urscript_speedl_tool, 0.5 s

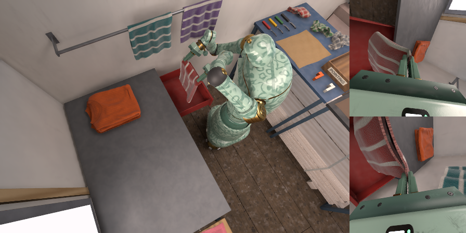R 84 976 810, -69 63 -35, -56 -78 -28, 5. L 167 975 642, -69 64 -35, -57 -77 -28, 6. Base. Camera 1996, 1 93 37, 100 -1 0

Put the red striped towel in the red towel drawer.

speedl(in_tool([-0.019, -0.111, 0.039, 0.31, -0.01, 0.00]), a=5) # right
rq_move(247) # right
speedl(in_tool([-0.018, -0.111, 0.038, 0.29, -0.01, 0.01]), a=5) # left
rq_move(246) # left
set_base([0.000, 0.000, 0.000])
